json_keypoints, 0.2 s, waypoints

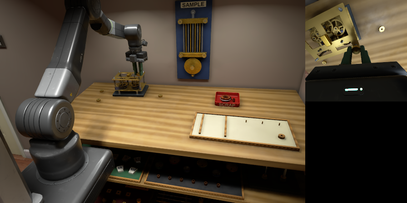R 727 -43 144, 0 0 -100, -21 -98 0, 22. Base. Camera -381 -472 592, 84 27 -47, 27 -96 -8
{"arm": {"points": [727.0, -42.4, 263.6, 731.3, -22.0, 143.5, 722.6, -63.5, 143.7]}, "base": [0.0, 0.0, 0.000]}

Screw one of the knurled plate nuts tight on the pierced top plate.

{"arm": {"points": [728.1, -41.7, 259.8, 730.5, -32.2, 139.8, 726.3, -51.7, 139.9]}}
